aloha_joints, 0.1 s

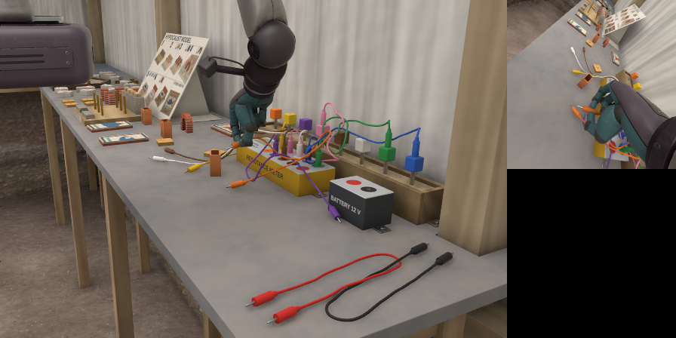R joints 5 55 -13 110 -105 -51 19, 430 16 95, 0 2 -100, 17 99 2, 0, tips 17 35 106, 19 56 108, 6 45 62, -10 42 56, -22 42 51. Torso joints 869. Base. Camera 28 -824 352, 43 85 -31, 89 -45 1
[0.081, 0.968, -0.225, 1.919, -1.832, -0.895, 0.337, 0.00, 0.017, 0.035, 0.106, 0.019, 0.056, 0.108, 0.006, 0.045, 0.062, -0.010, 0.042, 0.056, -0.022, 0.042, 0.051, 0.869, 0.000, 0.000, 0.000]

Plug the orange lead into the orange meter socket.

[0.111, 0.844, -0.094, 2.128, -1.316, -0.758, -0.218, 0.01, 0.018, 0.046, 0.101, 0.021, 0.046, 0.103, 0.006, 0.044, 0.063, -0.011, 0.042, 0.056, -0.021, 0.041, 0.052, 0.869, 0.000, 0.000, 0.000]
